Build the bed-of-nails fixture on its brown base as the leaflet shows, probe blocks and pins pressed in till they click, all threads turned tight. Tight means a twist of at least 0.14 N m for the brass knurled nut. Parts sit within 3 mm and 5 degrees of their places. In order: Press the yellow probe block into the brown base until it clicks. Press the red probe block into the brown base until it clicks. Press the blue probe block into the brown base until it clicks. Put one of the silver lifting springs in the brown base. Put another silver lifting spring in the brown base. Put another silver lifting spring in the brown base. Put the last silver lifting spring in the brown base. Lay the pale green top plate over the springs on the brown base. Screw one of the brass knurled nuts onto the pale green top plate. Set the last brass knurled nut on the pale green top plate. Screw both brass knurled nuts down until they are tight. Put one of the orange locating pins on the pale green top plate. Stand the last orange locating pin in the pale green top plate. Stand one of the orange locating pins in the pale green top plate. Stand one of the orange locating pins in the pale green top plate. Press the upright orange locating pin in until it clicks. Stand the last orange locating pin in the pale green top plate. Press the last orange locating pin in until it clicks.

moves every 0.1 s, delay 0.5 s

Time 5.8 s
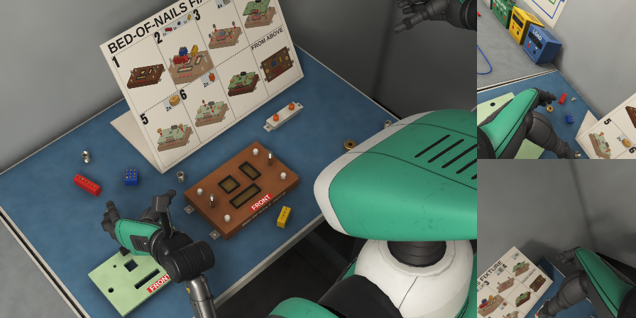C552 R574716510413548510523520595096t515488623i521606624m504606625r487607622l472604602e642761450 L450757430500540592597477510096t515512623i521394624m504394625r487393622l472396602e501789329

hold
Rm500498500
Ri498500500m500481499r500489501l500498501
Ri496500500m500456485r500458494l502476507
Ri495500500m502446462r502437467l506446496
Rm502461457r503451448l507440468
Ri498500500m502484470l505463455
Rl501490466
Rm500499494
Ri500499500m500500496r500501495l500501494
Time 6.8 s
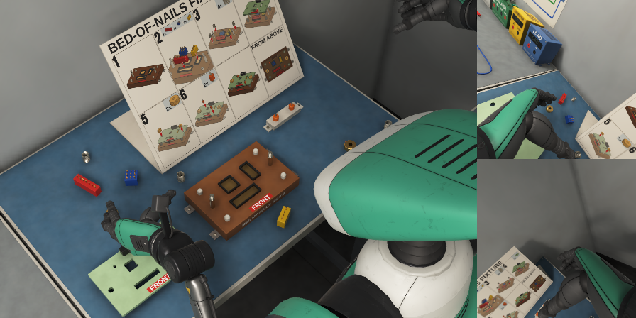C552 R574716510413548510522520595080t515488623i517606624m504560608r488560612l474575609e642761450 L450757430500540592597477510096t515512623i521394624m504394625r487393622l472396602e501789329

R498501498502498500500t500506501i500494501
R496503495504494500500t500511501i500489501
R493506491506490499500t500512501i500486501
R491508488509487499500t500513500i500486500
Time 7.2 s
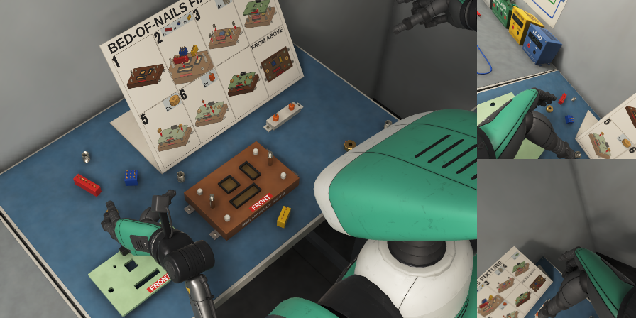C552 R574716510413548510523520595072t515488623i515605624m506544577r490539570l478538563e642761450 L450757430500540592597477510096t515512623i521394624m504394625r487393622l472396602e501789329

R490509486510485499500t500512500i500488500
R489509486510484499500t500506500i500494500
R489509486511484499500t500506500i500497500
R489510486511485499500t500506500i500494500m500500499r500500499
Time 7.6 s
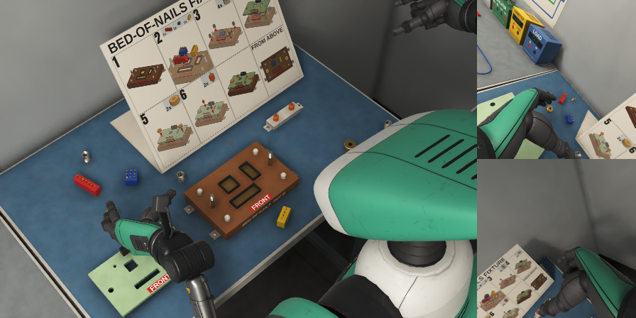C552 R572717507413548506515515598055t515498624i515593625m506544575r490540566l479539560e641764448 L450757430500540592597477510096t515512623i521394624m504394625r487393622l472396602e501789329

R489509486510485499500t501518498i501482498m500500497r500500497l501501498
R488509486510484499500t500501500i500499500m500499500r499500500l500501500
R488509486511484498500i499507500m500500501r500500501
R488509486511484498500t499492501l500500501
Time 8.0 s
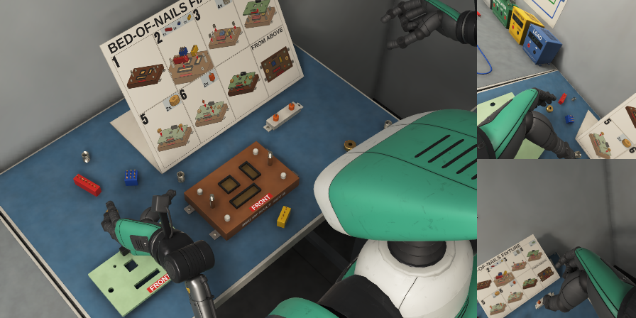C552 R567722501414550493492500600039t515509624i515582625m506544575r490540566l479539560e638770442 L450757430500540592597477510096t515512623i521394624m504394625r487393622l472396602e501789329

R488509486510484499500
R489510486510484499500
R489509486510484499500
R488509485510484499500
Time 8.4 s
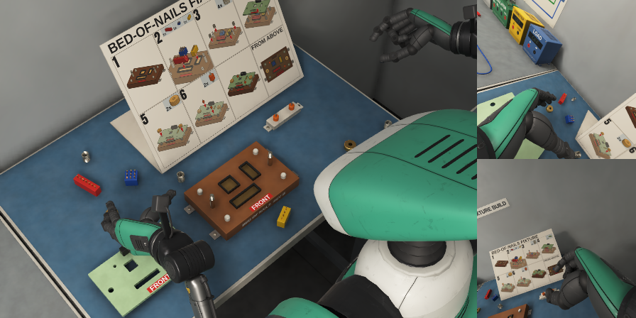C552 R562726494418554482469485594030t515515624i515577625m506543574r490540566l478539559e634774439 L450757430500540592597477510096t515512623i521394624m504394625r487393622l472396602e501789329

R488509485511485499500
R488509486511485499500
R488508486510484499500
R488509485510484498500
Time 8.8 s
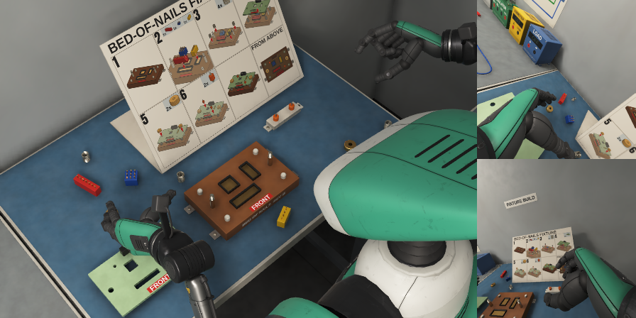C552 R558730488424558471448472581036t515512625i515581625m506544574r490540566l479539560e632776438 L450757430500540592597477510096t515512623i521394624m504394625r487393622l472396602e501789329

R488509485511485498500
R487508485511484499500
R487508485510484499500
R488509485510484499500
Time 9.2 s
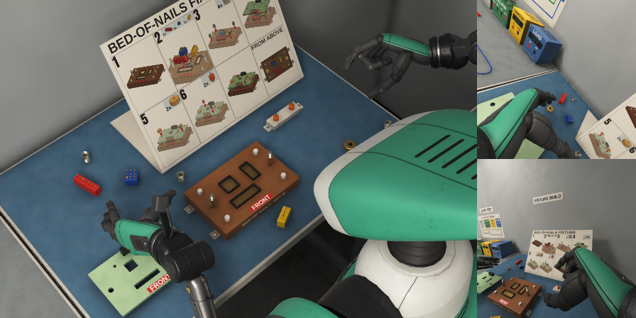C552 R553734481433565464431462561036t515512625i515581625m506544574r490540566l479539560e630777438 L450757430500540592597477510096t515512623i521394624m504394625r487393622l472396602e501789329

R488509485510485499500
R488508485510485499500
R488509485511484499500
R488509485511484499500
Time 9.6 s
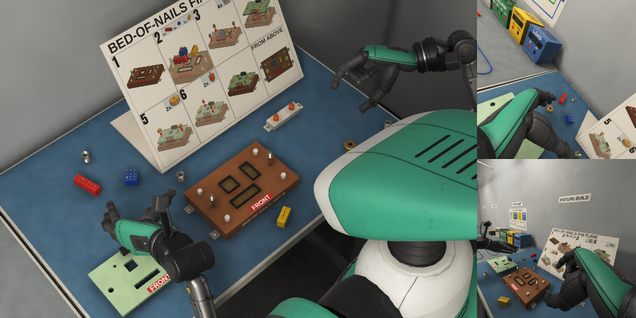C552 R547738475443572460418455537036t515512625i515581625m506544574r490540566l479539560e629777441 L450757430500540592597477510096t515512623i521394624m504394625r487393622l472396602e501789329

R487508484510485499500
R487508484510485499500
R488509484511484499500
R488509484511484499500
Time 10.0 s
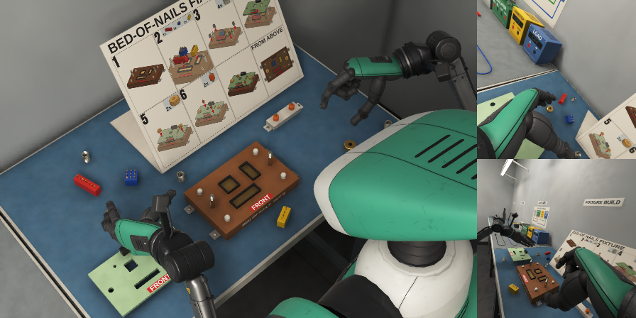C552 R543742468454579460412453509036t515512625i515581625m506544574r490540566l479539560e627775446 L450757430500540592597477510096t515512623i521394624m504394625r487393622l472396602e501789329

R488509484510485498500
R488508484510485498500
R488508484510485499500
R488508484510484500500
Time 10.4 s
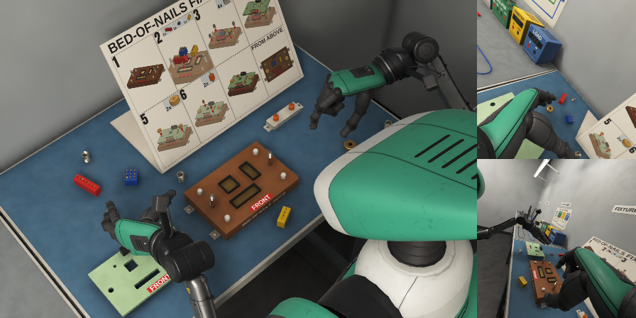C552 R538747461464586464413455481036t515512625i515581625m506544574r490540566l479539560e625773451 L450757430500540592597477510096t515512623i521394624m504394625r487393622l472396602e501789329

R488509484510484499500
R488509484511485499500
R487509483511485499500
R488508483510484499500
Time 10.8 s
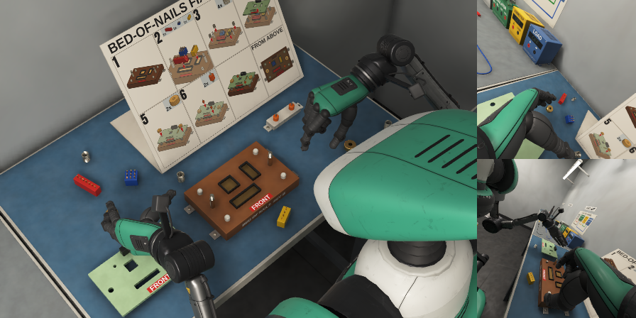C552 R533751455474592470419463455036t515512625i515581625m506544574r490540566l479539560e622769458 L450757430500540592597477510096t515512623i521394624m504394625r487393622l472396602e501789329

R488508483510484499500
R488509483510485499500
R488509483510485499500
R489509484510485500500
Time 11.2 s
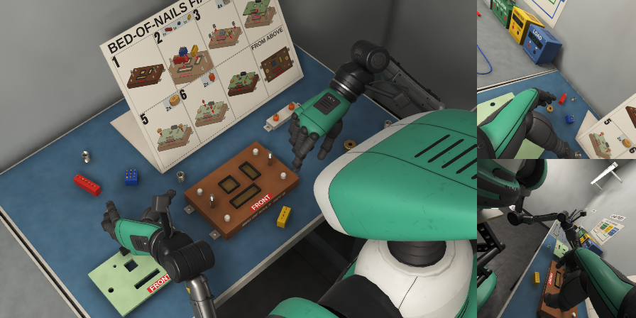C552 R528755448482596480432473432036t515512625i515581625m506544574r490540566l479539560e616766465 L450757430500540592597477510096t515512623i521394624m504394625r487393622l472396602e501789329

R490512486509487500500
R493518490506491500500
R497518494503495500500
R499513498501498500500
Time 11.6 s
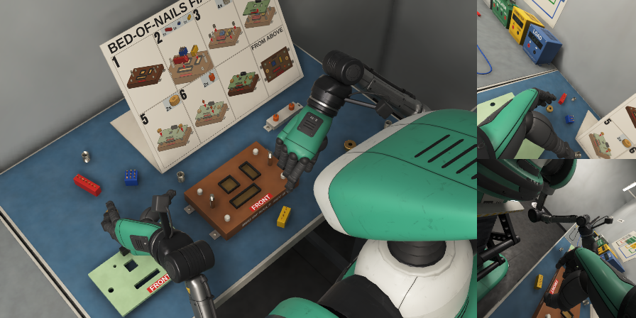C552 R523759441487599491449486415036t515512625i515581625m506544574r490540566l479539560e605764470 L450757430499540592597477511096t515512623i521394624m504394625r487393622l472396602e501789329

R500507500
R500503500
R500501500
hold
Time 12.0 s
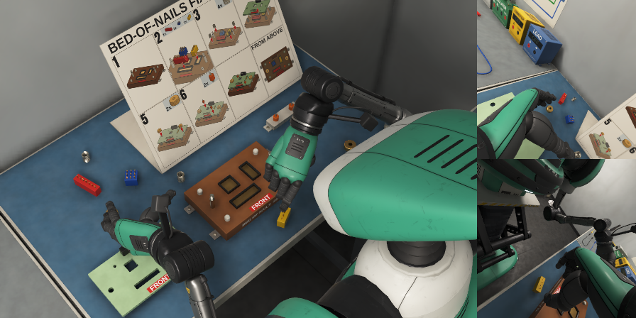C552 R520766437488599499462495407036t515512625i515581625m506544574r490540566l479539560e600765470 L450758430500540592597477510096t515512623i521394624m504394625r487393622l472396602e501789329

hold
hold
hold
R499504500
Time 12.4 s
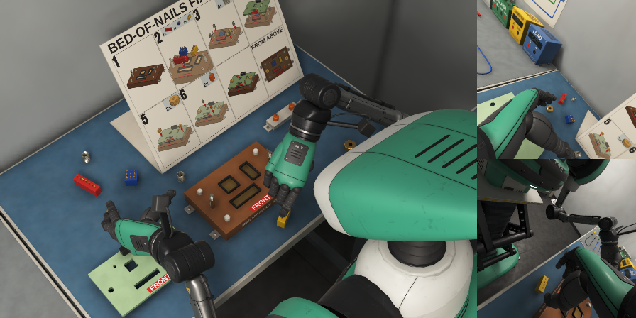C552 R520768437488599499463495407036t515512625i515581625m506544574r490540566l479539560e601765469 L450757430500540592597477510096t515512623i521394624m504394625r487393622l472396602e501789329

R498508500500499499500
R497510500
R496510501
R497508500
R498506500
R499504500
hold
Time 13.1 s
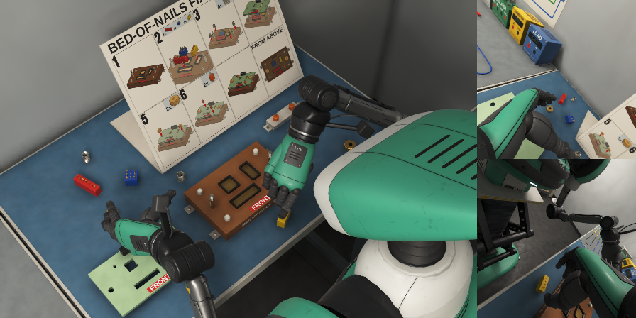C552 R519770437489599499463495407036t515512625i515581625m506544574r490540566l479539560e601766469 L450757430500540592597477510096t515512623i521394624m504394625r487393622l472396602e501789329

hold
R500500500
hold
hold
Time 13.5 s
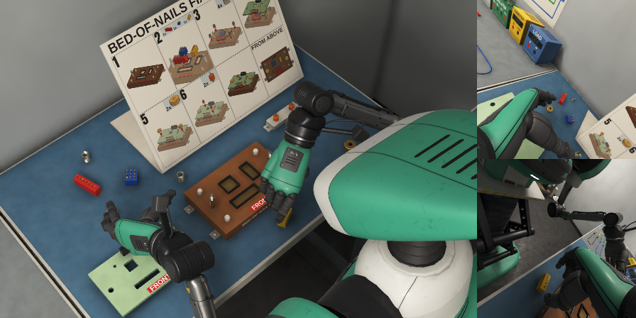C552 R518774437489599499464495407036t515512625i515581625m506544574r490540566l479539560e601767468 L450757430500540592597477510096t515512623i521394624m504394625r487393622l472396602e501789329

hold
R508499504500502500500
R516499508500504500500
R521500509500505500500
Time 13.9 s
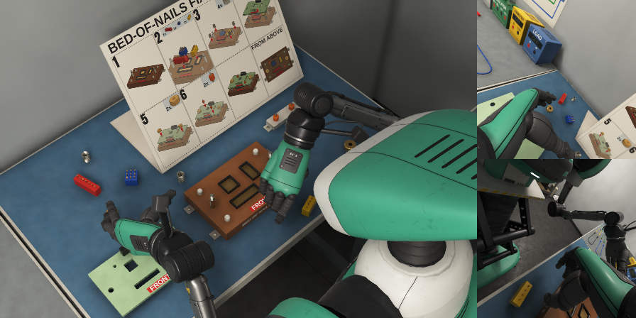C552 R518774437489599499464495407036t515512625i515581625m506544574r490540566l479539560e601767468 L450757430500540592597477510096t515512623i521394624m504394625r487393622l472396602e501789329

R521500509500506500500
R520500509500506499500
R518500509500505499500e523495495
R513500507500503500500
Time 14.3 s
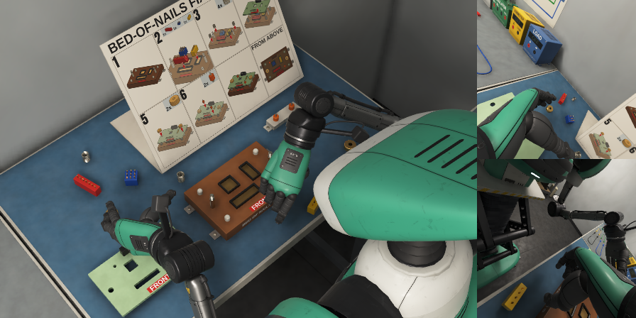C552 R520774438489599499462495408036t515512625i515581625m506544574r490540566l479539560e606766468 L450758430500540592597477510096t515512623i521394624m504394625r487393622l472396602e501789329

R508500504500502500500
R505500502
hold
hold
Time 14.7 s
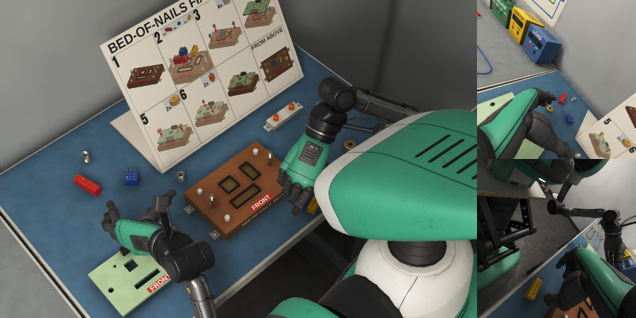C552 R529774443489599500454495411036t515512625i515581625m506544574r490540566l479539560e617763467 L450757430500540592597477510096t515512623i521394624m504394625r487393622l472396602e501789329

hold
hold
hold
hold
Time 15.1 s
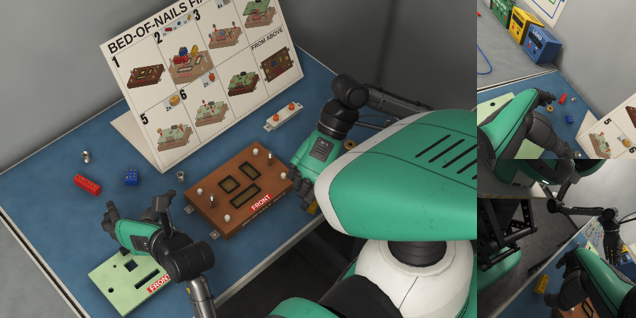C552 R532774444489599500452495413036t515512625i515581625m506544574r490540566l479539560e621763466 L450757430500540592597477510096t515512623i521394624m504394625r487393622l472396602e501789329

R503506501501501500500
R505512502
R505514502500501500500
R503514502
R501511501
R500507500
hold
